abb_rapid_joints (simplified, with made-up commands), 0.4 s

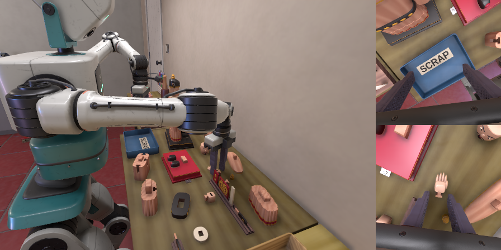R joints 89 18 -108 71 -85 73 -57, 541 -105 24, 0 0 -100, 94 34 0, 41. L joints 130 57 -125 139 -76 75 51, 297 218 157, 0 0 -100, -39 -92 0, 110. Torso joints 338. Base. Camera 199 -684 518, 31 86 -41, 94 -33 1
T_ROB_R: MoveAbsJ [89.1,18.1,-108.0,71.2,-84.8,72.6,-57.2], v10, fine, tool0;
T_ROB_R: g_MoveTo 40.9;
T_ROB_L: MoveAbsJ [129.9,56.6,-125.0,139.0,-76.0,74.6,50.9], v10, fine, tool0;
T_ROB_L: g_MoveTo 110.0;
Set_torso [337.6];
Set_base [0.0,0.0,0.0];

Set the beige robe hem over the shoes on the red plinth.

T_ROB_R: g_MoveTo 69.5;
